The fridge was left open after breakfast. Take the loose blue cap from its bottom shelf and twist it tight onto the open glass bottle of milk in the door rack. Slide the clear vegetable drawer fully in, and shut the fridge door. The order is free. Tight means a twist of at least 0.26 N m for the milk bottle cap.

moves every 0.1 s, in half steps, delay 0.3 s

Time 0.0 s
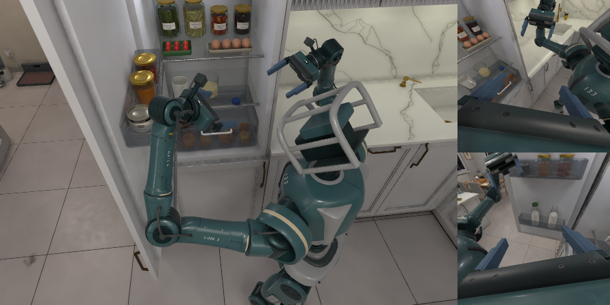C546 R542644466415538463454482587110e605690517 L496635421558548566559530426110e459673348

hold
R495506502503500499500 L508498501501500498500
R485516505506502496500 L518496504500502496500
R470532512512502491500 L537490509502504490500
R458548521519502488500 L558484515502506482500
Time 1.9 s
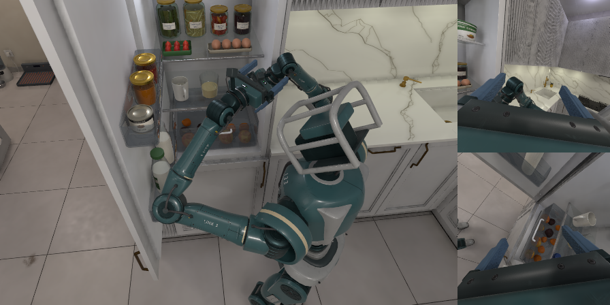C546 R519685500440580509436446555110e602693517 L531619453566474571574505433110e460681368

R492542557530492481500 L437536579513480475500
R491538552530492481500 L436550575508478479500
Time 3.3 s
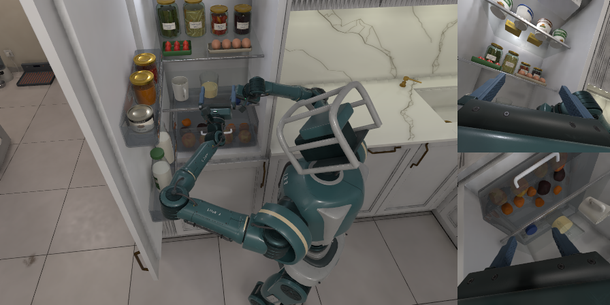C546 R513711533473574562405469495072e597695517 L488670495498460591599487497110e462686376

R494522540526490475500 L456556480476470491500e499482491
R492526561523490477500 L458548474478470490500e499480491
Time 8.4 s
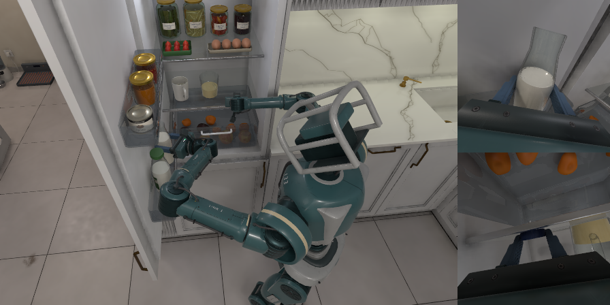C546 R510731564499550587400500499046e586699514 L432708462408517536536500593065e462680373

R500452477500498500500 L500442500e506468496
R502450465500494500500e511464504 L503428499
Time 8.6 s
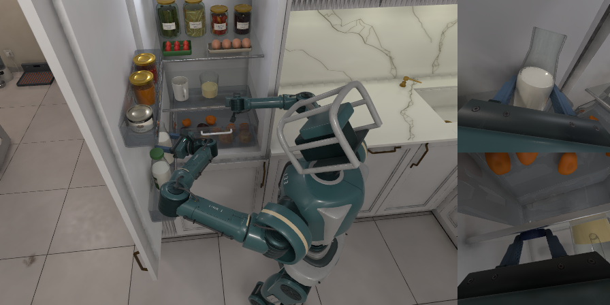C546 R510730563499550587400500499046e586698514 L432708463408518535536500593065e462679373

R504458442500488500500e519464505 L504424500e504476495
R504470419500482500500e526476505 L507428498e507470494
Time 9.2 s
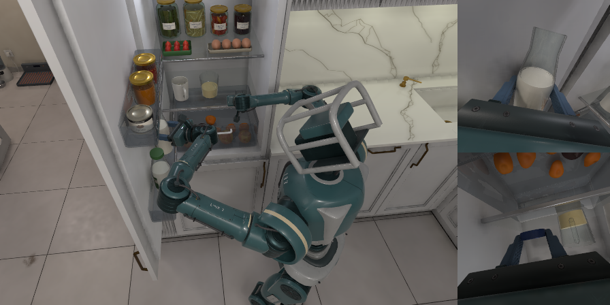C546 R511717545486550586401500484046e592691516 L434689462408518535536500593065e464669371

R492480440500462500500 L587500472501502503500
R490482452500462500500 L590508480501508503500
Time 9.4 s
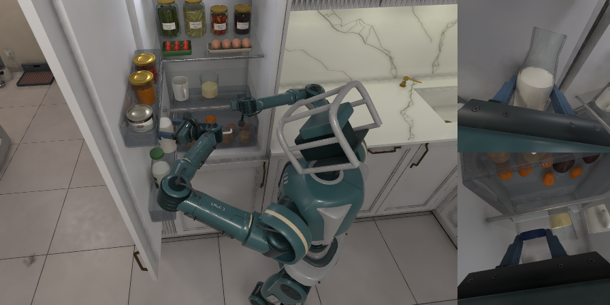C546 R511715534476550583404500472046e595690516 L442687459408518535536500593065e464667371

R489482460500462500500 L590518493500516500500
R489480466500460500500 L590526503500524500500
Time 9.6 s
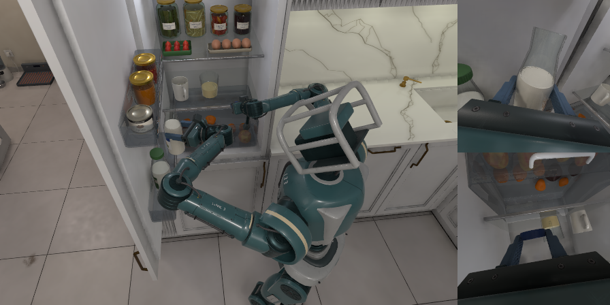C546 R510712527464550579409500459046e598689517 L451687456408517536537500593065e465666372

R490482471500460500500 L592530510500528500500
R491482473499462502500 L591530512502530501500
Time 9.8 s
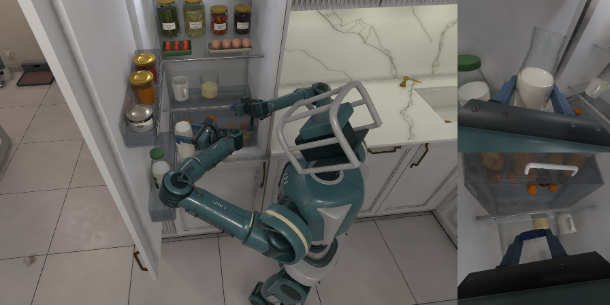C546 R509710523454550573415500447046e602688517 L461688455411517541542500591065e465666373

R491480473499462502500 L593530513502530501500
R495478468500462500500 L591528512499528502500e516502538
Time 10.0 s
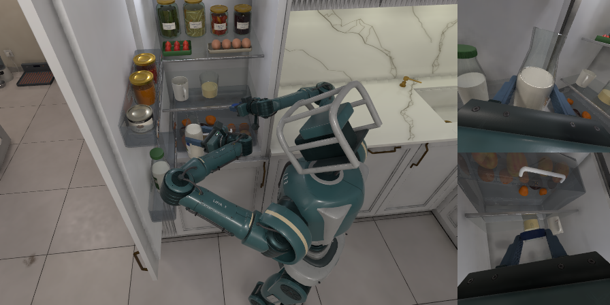C546 R508709520443550566424501434046e607688517 L471692456415518550551500586065e466667376

R500476464500462500500 L594526511499528502500e519500541
R504472459500462500500 L593522509500528500500e520504539
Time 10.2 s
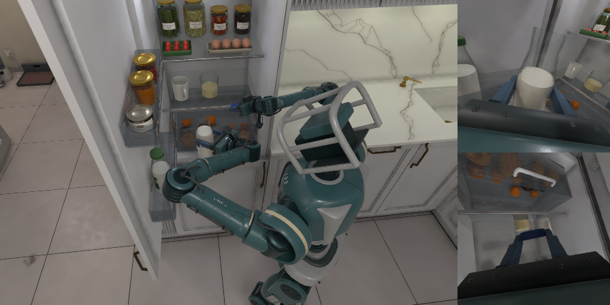C546 R507706517435550557434500424046e612688517 L481695457422517560561500580065e467668379

R508466454500462500500 L585520506500526500500e519506537
R510462448499462502500 L571514505500522500500
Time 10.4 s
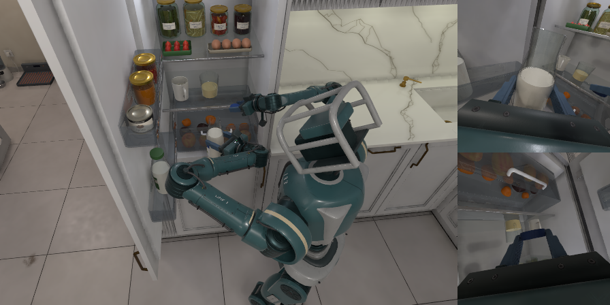C546 R507704513427550547446500416046e616688516 L491698459428517568569500573065e469668384

R517460442499462502500 L552510504500516500500
R523456436500462500500 L533506502500510500500
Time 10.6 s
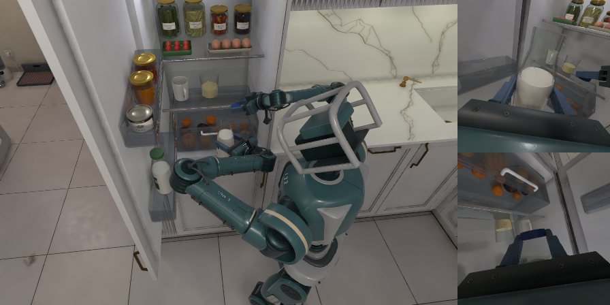C546 R508700508421550536458500409046e620687515 L501701460436517574576500565065e471669388

R529452427500460500500 L517502500
R531448422500460500500 L504498500
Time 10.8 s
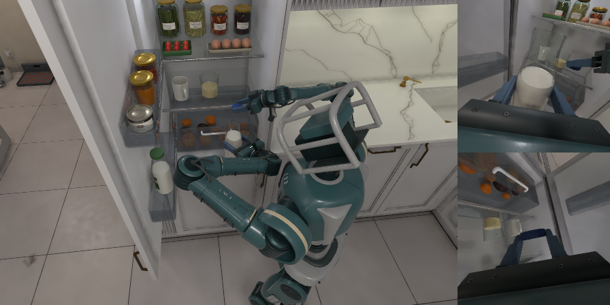C546 R510696502417550525472500404046e624686514 L507702460440518578580500560065e473670391

R535442417500462500500
R536442413500462500500
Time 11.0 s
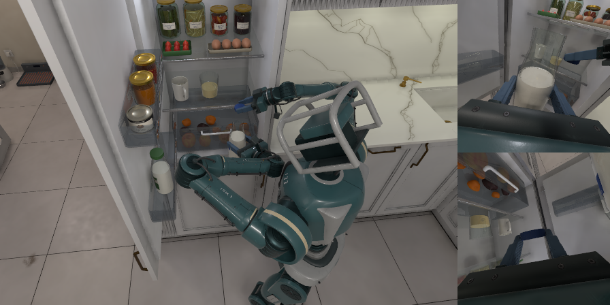C546 R513691494414550512486500401046e628686513 L509703460442518580581500559065e474670392

R532444412500462500500
R524448413500464500500
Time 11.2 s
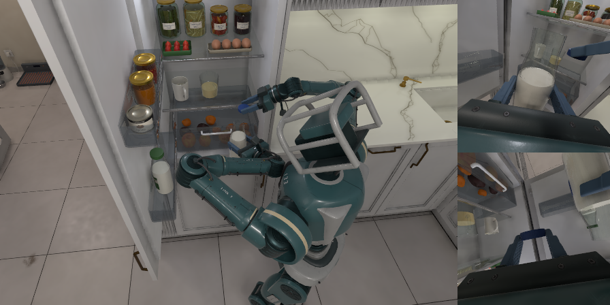C546 R517685486413550500500500400046e630684513 L509702460442518579581500559065e474670392

R506460419498470499500
R491474431498476499500
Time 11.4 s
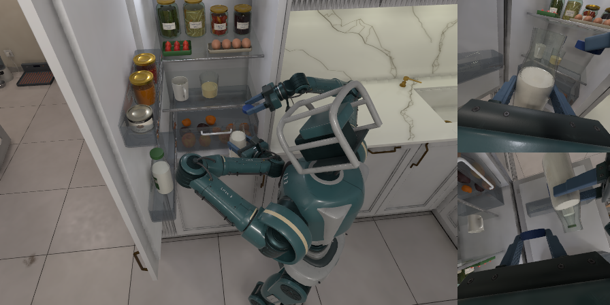C546 R520679476414550488514500401046e630683512 L509702460442518579581500559065e474670392

R481490454500484500500
R477498475500492500500
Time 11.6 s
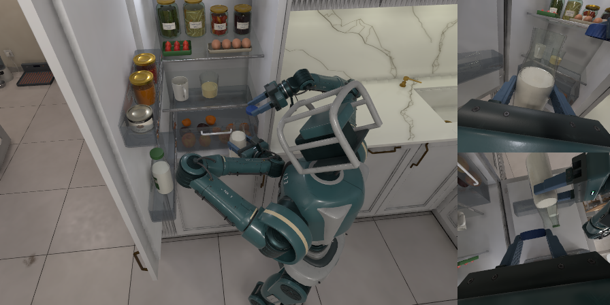C546 R522674467416550478526500403046e626681513 L509702460442518579581500559065e474670392

R484502490
L503498499502502501500
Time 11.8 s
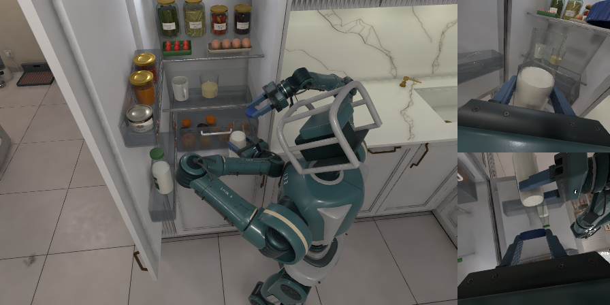C546 R520673462418550472532500405046e621679514 L509702460442518579581500559065e474670392

hold
L500498500
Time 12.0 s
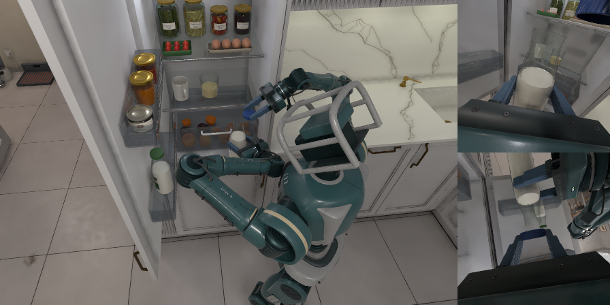C546 R518673460418550471533500406046e619679515 L509702460442518579581500559065e474670392

hold
R498500499
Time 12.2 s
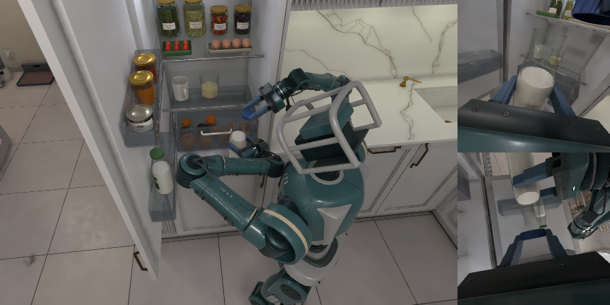C546 R518673461418550471533500406046e619679515 L509703460443517580581500558065e473670392

R492504497497500508500
R487510495496500516500
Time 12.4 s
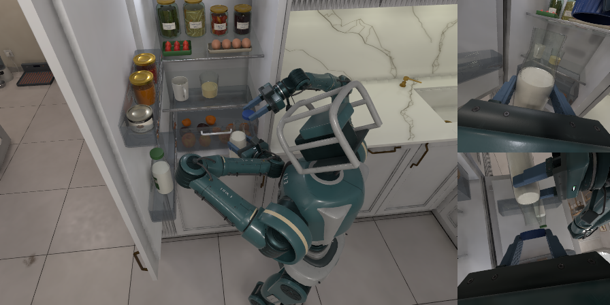C546 R518673461418550471533500406046e619679515 L509703460443517580581500558065e473670392

R481514493493500525500
R476516491489500530500
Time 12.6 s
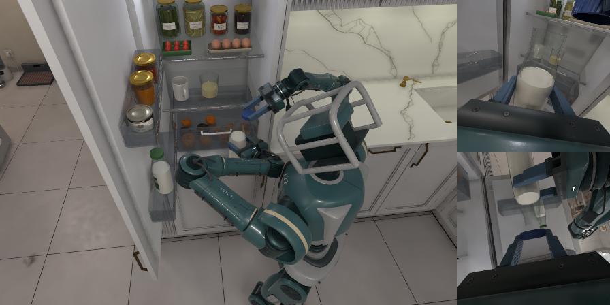C546 R517673460417548471533500406046e619679515 L509703460443517580581500558065e473670392

R479514492490500526500e516516497
R485510494494500517500e509508499
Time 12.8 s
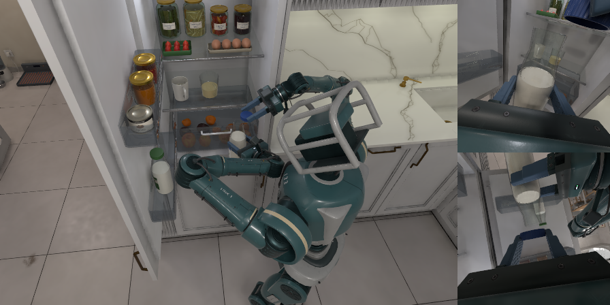C546 R515675460414540470533500406046e620682515 L509703460443517580581500558065e473670392

R488506493497500509500e495508502
R488506493498500506500
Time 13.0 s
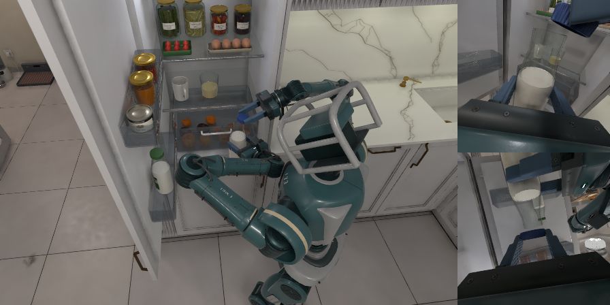C546 R512677458410528468533500406046e622684515 L509703460443517580581500558065e473670392

R487502495
R487502495
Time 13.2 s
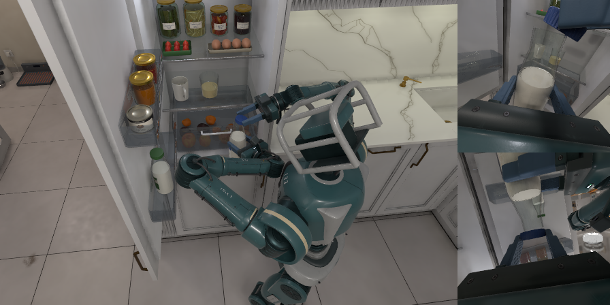C546 R511677458409526468533500406046e622685515 L509703460443517580581500558065e473670392

R489502496501502496500
R491502497503502492500
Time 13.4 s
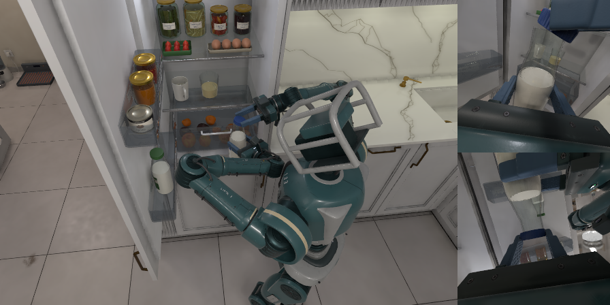C546 R509678457409524467533500406046e620685515 L509703460443517580581500558065e473670392

R492502497506500483500
R496504499509500476500
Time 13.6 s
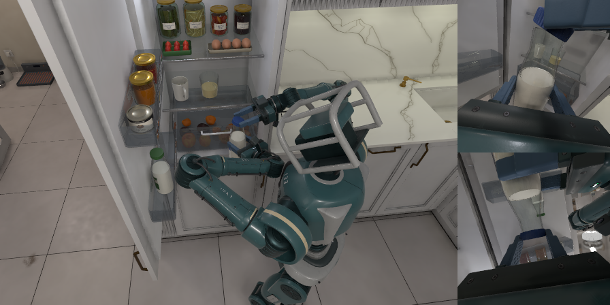C546 R508678457409525468533500406046e618685516 L508703460442518580581499559065e473670392

R498506499510500472500
R501508498510500474500
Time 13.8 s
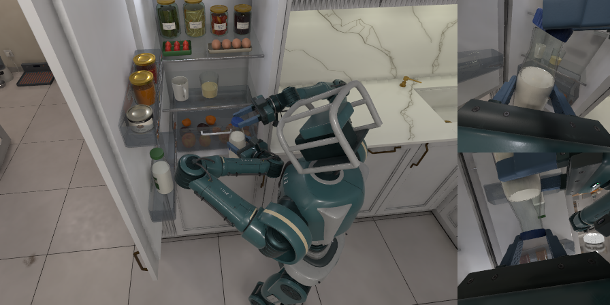C546 R508678457410532469533500406046e616683516 L508703460442518580581499559065e473670391

R506508500506500483500
R508508503503500492500
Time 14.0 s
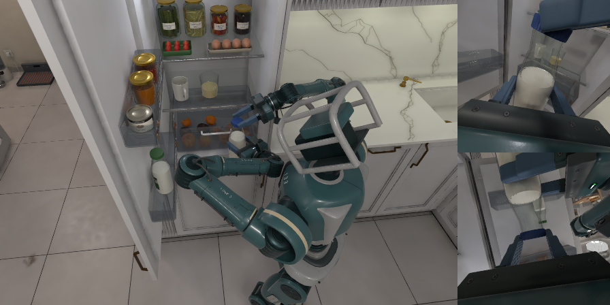C546 R508679457414542470533500406046e612680516 L508703460442518580581499559065e473670392

R508504503
hold
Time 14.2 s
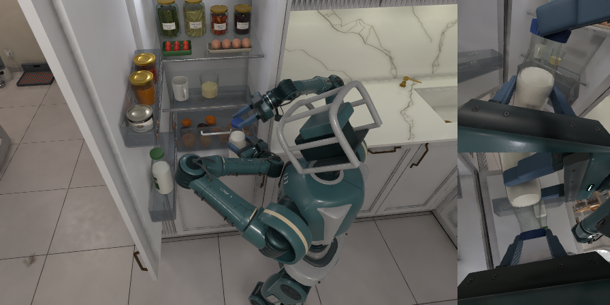C546 R508680457417549471533500405046e610679516 L509703460443517580581499558064e473670392

hold
hold
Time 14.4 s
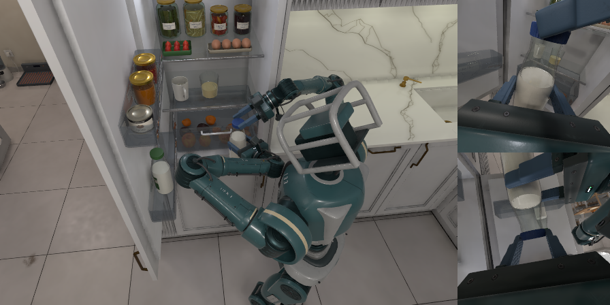C546 R509680457418549471533499405046e611679516 L509703461443518580581500558064e474670392

R502502501501500496515
hold
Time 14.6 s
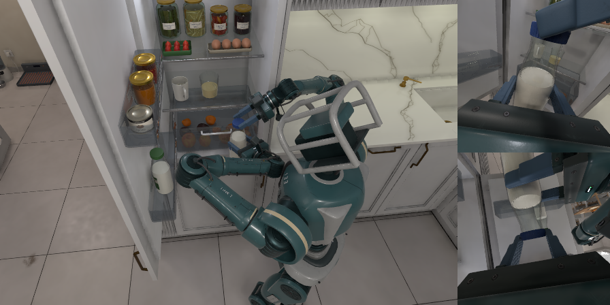C546 R509680457418549471533500406046e611679516 L509703461443517580581500558064e474670392

hold
hold
